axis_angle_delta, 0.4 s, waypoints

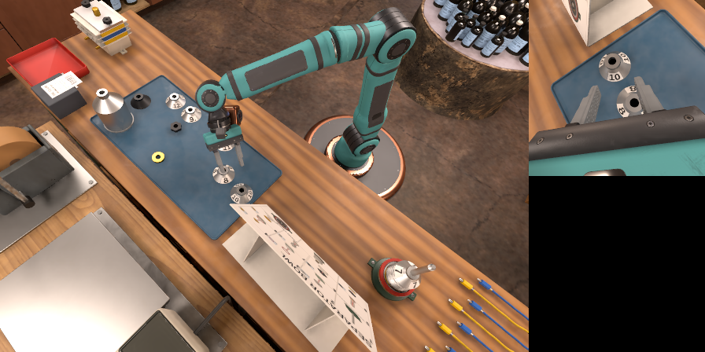R 757 -24 83, 8 64 -76, 99 -12 0, 54. Base. Camera 961 377 874, -31 -35 -88, -84 53 8

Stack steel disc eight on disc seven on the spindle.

position: 2.0 -2.4 -2.2; rotation: -0.64 -0.46 -0.61 0.2
base: 0.0 0.0 0.0
